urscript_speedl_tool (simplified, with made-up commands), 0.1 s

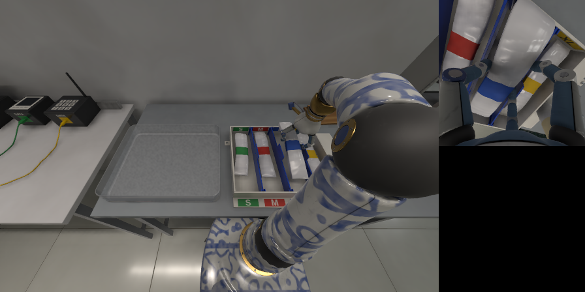R 319 470 412, 0 99 16, 100 0 -1, 68, tips 0 -46 147, 36 23 146, -32 20 146. Base. Head 0 52. Camera 569, 0 78 62, 100 0 0

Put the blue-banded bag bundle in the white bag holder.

speedl(in_tool([-0.010, -0.008, 0.065, 0.00, 0.00, 0.00]), a=5)
rq_move(160)
set_thumb([0.000, -0.009, 0.005])
set_index([0.000, 0.000, 0.000])
set_middle([-0.009, 0.004, 0.005])
set_base([0.000, 0.000, 0.00])
set_head([0.00, 0.00])
